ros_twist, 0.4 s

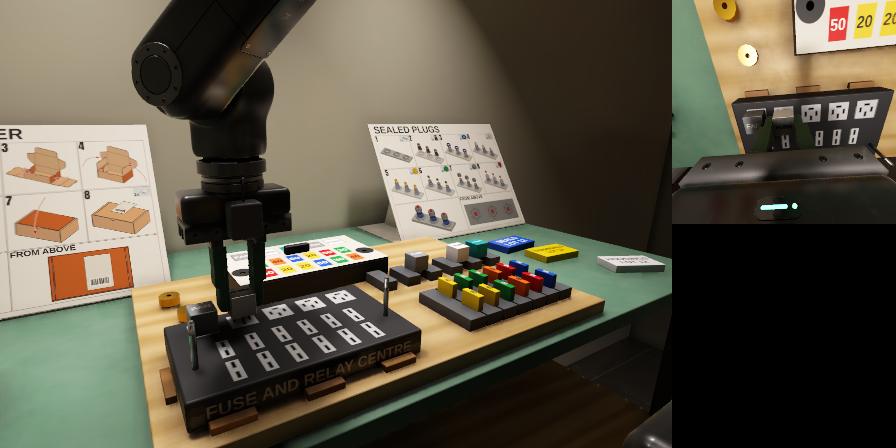R 482 296 82, 0 0 -100, -2 -100 0, 27. Camera 71 415 270, 83 -50 -25, -51 -86 0

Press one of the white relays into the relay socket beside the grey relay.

twist: {linear: {x: -0.004, y: -0.003, z: -0.049}, angular: {x: 0.00, y: 0.00, z: 0.00}}
gripper: {position: 0.000}
